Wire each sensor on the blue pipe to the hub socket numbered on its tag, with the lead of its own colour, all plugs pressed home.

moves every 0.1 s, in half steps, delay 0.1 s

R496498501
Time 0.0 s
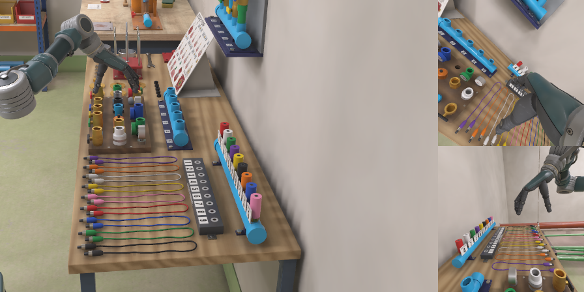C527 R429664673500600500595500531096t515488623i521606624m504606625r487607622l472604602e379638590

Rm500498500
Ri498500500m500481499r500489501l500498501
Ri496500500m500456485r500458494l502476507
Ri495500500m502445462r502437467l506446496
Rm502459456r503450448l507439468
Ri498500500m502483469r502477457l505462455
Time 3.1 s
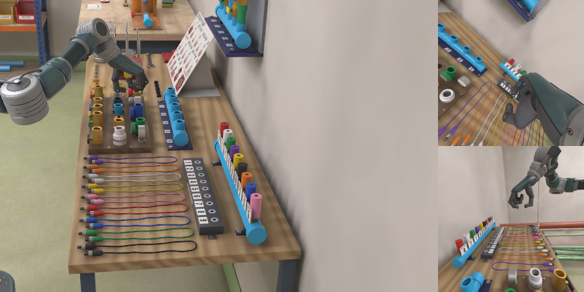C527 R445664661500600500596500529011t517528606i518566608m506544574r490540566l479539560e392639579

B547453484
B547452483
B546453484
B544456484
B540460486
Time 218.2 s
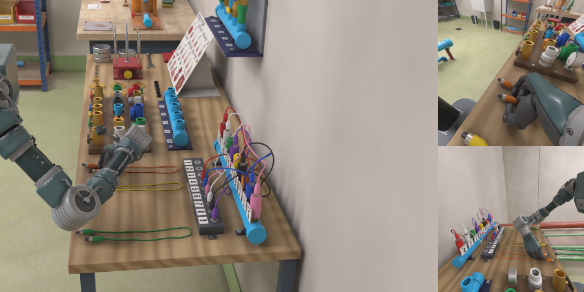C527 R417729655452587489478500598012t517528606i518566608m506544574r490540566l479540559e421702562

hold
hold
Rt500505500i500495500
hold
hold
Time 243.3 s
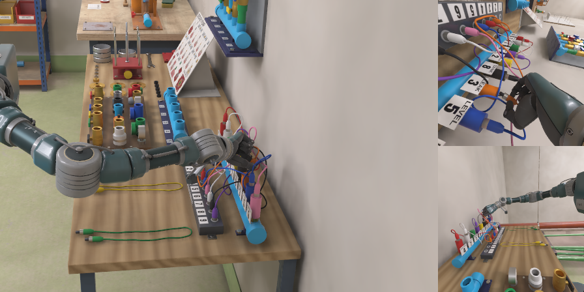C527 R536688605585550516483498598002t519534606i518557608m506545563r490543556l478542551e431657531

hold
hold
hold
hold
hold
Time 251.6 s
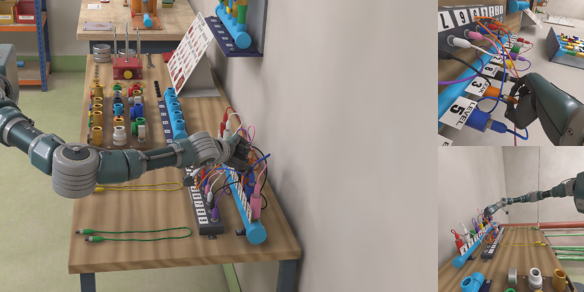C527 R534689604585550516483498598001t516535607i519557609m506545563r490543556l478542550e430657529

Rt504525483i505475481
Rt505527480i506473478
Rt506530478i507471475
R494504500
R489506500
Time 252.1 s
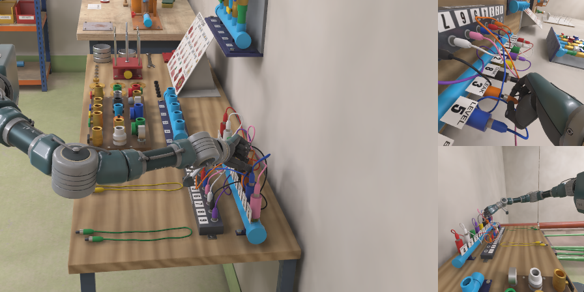C527 R534689604585550516483498598001t516535607i518558610m506545563r490543556l478542550e430657529

R487510500t506529477
R490514501
R492518501
R493526498
R492532496
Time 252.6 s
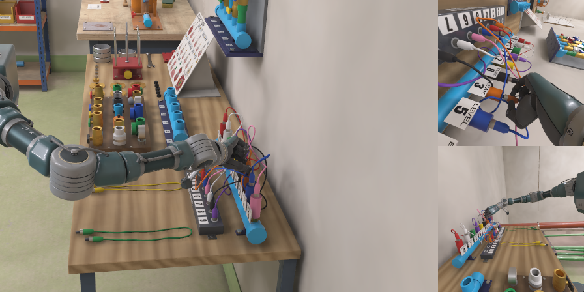C527 R533690604586549516483498598000t515537607i518559610m506545563r490543556l478542550e429657528

R494538496
R494536496
R494534494
R496526495
R499526496t509526480i508468474
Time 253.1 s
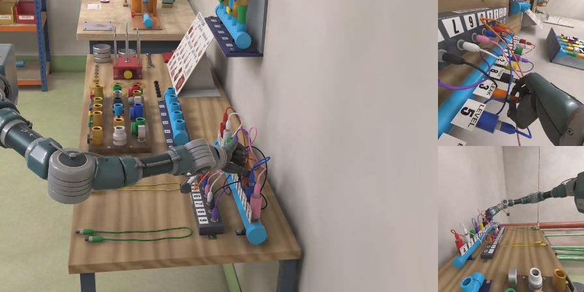C527 R533693603586549516483497598000t513538605i518561610m506545563r490543556l478542550e429660528

R500516500
R499500504
R500494506
R498494505
hold
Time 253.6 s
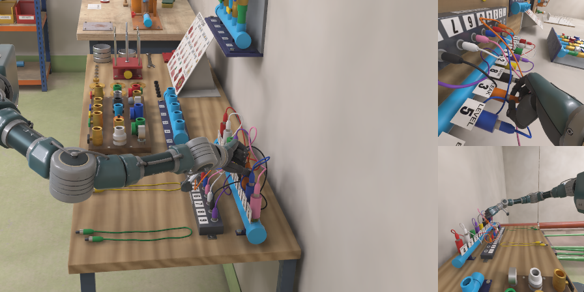C527 R533692603585550516483498598000t514538606i518560609m506545563r490543556l478542550e429659529

R497494503t507525481i507469477
Rt506522485i506472481m500501499r500501499l500501499
Rt506519487i506475483r500501500l500501500
R497494503t504509494i503486491m500499504r500500503l501498502
Rt503497500i500501497m500498509r500499506l501498505
Rt501492500i498507498m500500508r500497509l501498505
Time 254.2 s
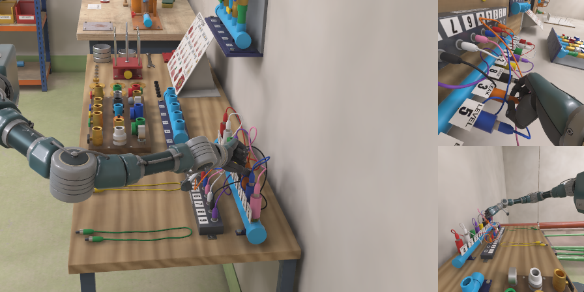C527 R533692604585550516483498598001t516536606i520559610m506545563r490544556l478542551e429658529

Rt500491501i495508498m500500506
Rt500491501m500500505r500498503l501498503
Rt500497500i499502500r500500502l501499503
Rr500500501
R494496500t500501500i500499500r500500501
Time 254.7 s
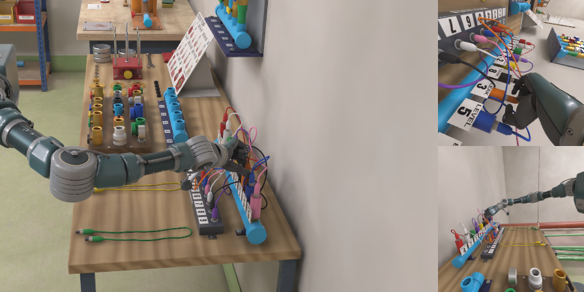C527 R533691604585550516483498598014t517526607i517567607m506544574r490540565l479538557e429658529

R476488498t500501500l500500501
R452474496499500503500l500500501e477466466
R427462492496500514500
R414458490496500525500
R415474500494500532500
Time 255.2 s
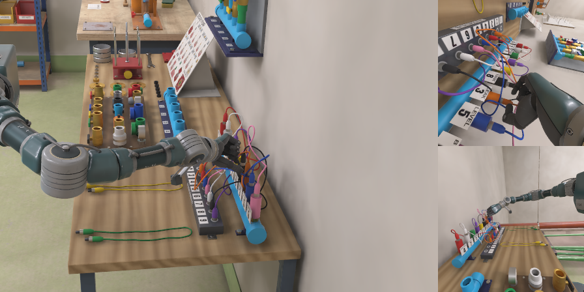C527 R524687602583554515483499598012t517528606i517566608m506544575r490540566l479539559e425651522

R424492512494500536500
R430508523492498539500
R433516528493498541500
R434520530492500539500
R434518530492500539500
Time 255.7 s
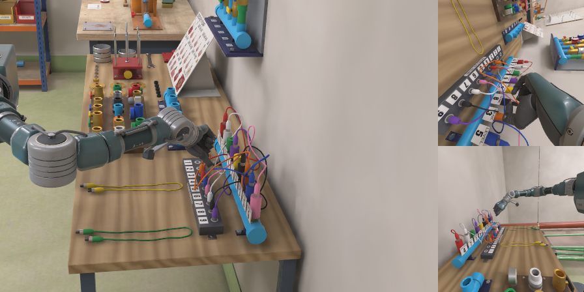C527 R503687604562578512482499598012t517528606i517566608m506544575r490540566l479539559e422644519

R432520530494500538500
R434522530494500538500
R436522529492500539500
R435520531492498539500
R435522531494498538500
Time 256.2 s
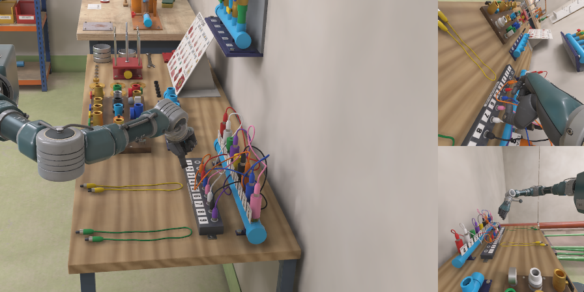C527 R485693611531595506483500598012t517528606i517566608m506544575r490540566l479539559e426642523

R432526530494500536500
R427534528492500537500
R420540526492500539500
R416544525494500536500e514496516
R411548525496500535500e512496515
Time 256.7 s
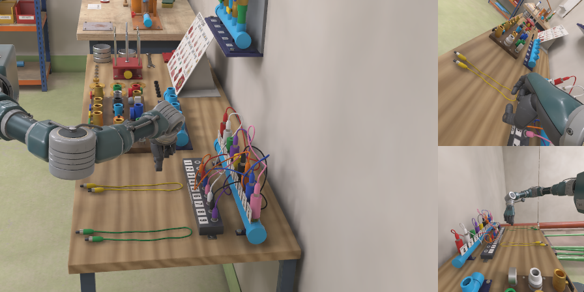C527 R465702618497600499482501598012t517528606i517566608m506544575r490540566l479539559e430645528

R411548523495500534500e508516512
R409552524493500534500e509532514
R411552523493500534500e510536518
R414548522495500534500e508538516
R428540517495500527500e509530518
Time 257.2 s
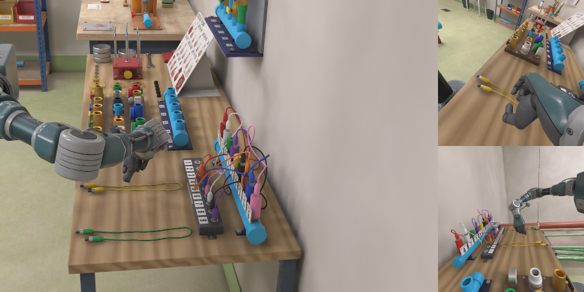C527 R440715624465594493482501598012t517528606i517566608m506544575r490540566l479539559e433649532

R445530513497500520500
R469516509498500511500
R489506504
hold
hold
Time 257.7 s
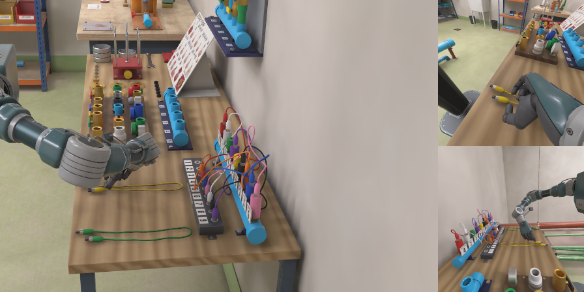C527 R428721626451587490481501598012t517528606i517566608m506544575r490540566l479539559e434654535

hold
hold
R500500500
hold
hold
R499500503
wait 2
R487510505502494499500
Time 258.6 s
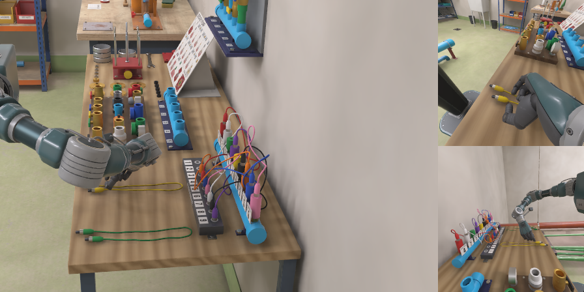C527 R429722626451587490482501598012t517528606i517566608m506544575r490540566l479539559e434654535

R477520508502490499500
R474528509502490499500
R476530504500494500500
R478526499500496500500
R482518498
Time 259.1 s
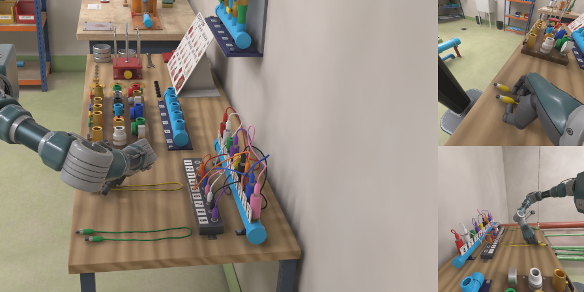C527 R424728627452587488475500597012t517528606i517566608m506544575r490540566l479539559e435658537

R487510500
R494504500
hold
hold
hold
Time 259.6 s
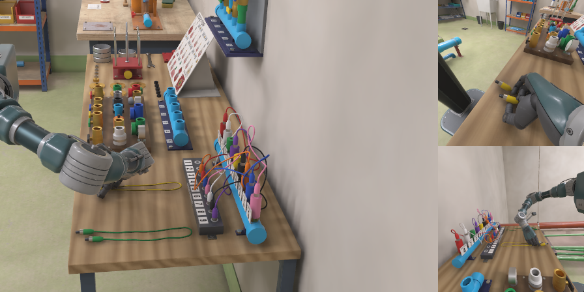C527 R422730627452587488475500597012t517528606i517566607m506544575r490540566l479539559e434659537

Rt500504500i500496500
hold
Rt500504500i500495500
Ri500495500
Rt500502500
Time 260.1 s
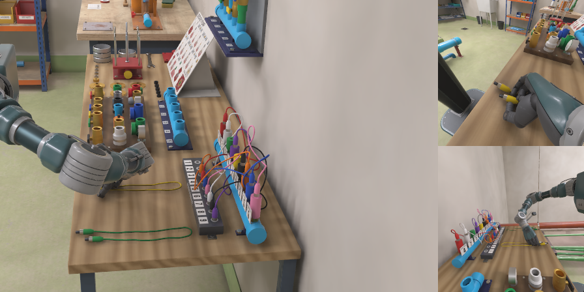C527 R422729627452587488475500597006t517532606i518562607m506544574r490540566l479539559e434659537

Rt500502500i500495500
Rt500501499i500498499
Rt501510495i502490495m500500498r500500498l500501499
Rt503519489i504482489m500500497r500500497l501500498
Rt503523486i505479486m500500497l501500497
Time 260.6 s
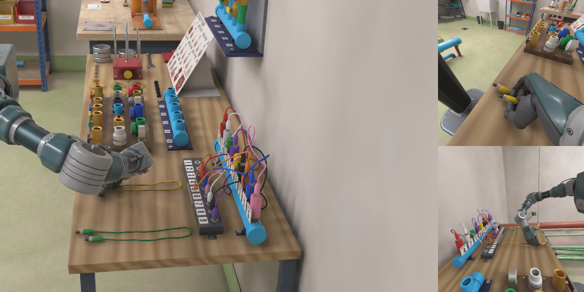C527 R422730626452587488475500597002t517534606i518558607m506544573r490540565l479539558e434659537

Ri505479485m500500497r500500497l501501497
Rt503521487i505480486m500500497r500500497l501500497
Ri505479486m500500497r500500497l500500498
Rt502517490i504483489m500500497r500500497l500500498
Rt502519489i504481488m500500497l500500498
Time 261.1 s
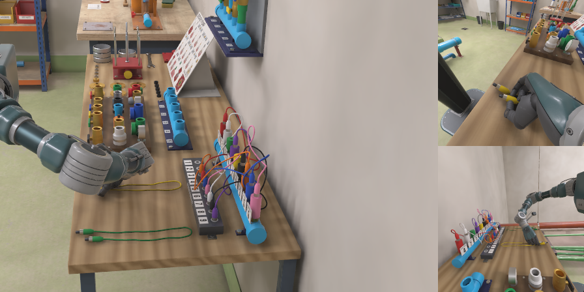C527 R422729627452587488475500597001t518535606i518558608m507544569r490540560l479539554e434659537

Rt503521487i505479486m500500497r500501497l500501498
Rt503522486i505478485m500500497
R501486502499500498500t504527480i506474479m500500497l500501499
R504464505501502496500t504528479i507473478m500501498r500501499l500501499e502472495
R514450510499504485500t504527481i506474480m500501498e500462489
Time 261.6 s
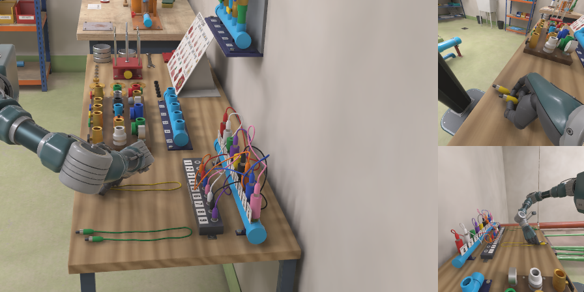C527 R422727627453587488475500597001t518535606i518558609m507544564r490541557l479541552e434659536

R526448514498508475500t503523485i505477484m500501498r499501498l500501499e501456491
R535452515499510466500t502519488i504480487m500501497l500501498e502448493
R538458518498510465500t501515491i503484490m500501498
R538460518498510465500t502514491i503485490m500501500r500502499l500501500
R538462518498510465500m500500501
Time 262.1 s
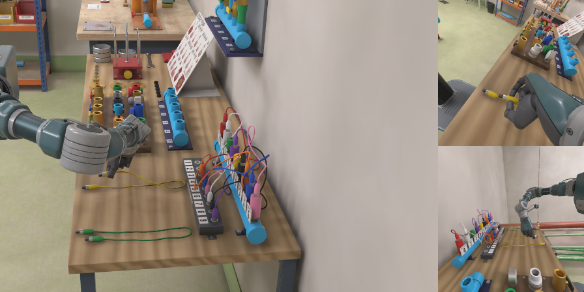C527 R432716630475596490483506598002t517535607i519558609m507546560r490542555l478542550e435646535

R539464520498510465500
R544466523498510465500
R551470524500510464500
R558476526500510464500
R568480529498510465500e514474527
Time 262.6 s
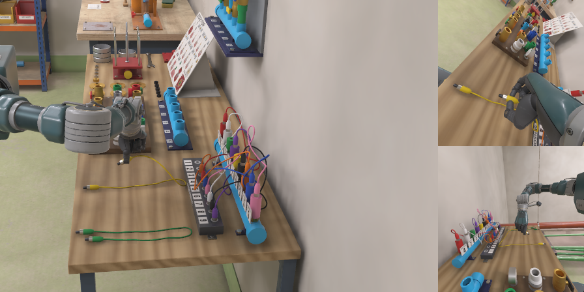C527 R445707636506599490495510599002t518535606i519558609m507546561r490544555l478543550e437636538

R575484531498510465500e516480535
R576486535497510463500e518486538
R576486535497510463500t502517490i504483489m500499501r500500501l501499501
R578484534497510463500t502520488i504480486
R577486532498510465500t503523485i505478484
